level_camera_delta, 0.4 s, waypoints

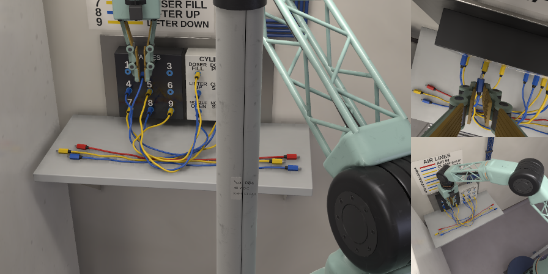R -179 654 1586, 0 100 5, 100 0 1, 13. Camera 856, -1 48 88, 100 1 0

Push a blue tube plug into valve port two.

R507511517500514499494
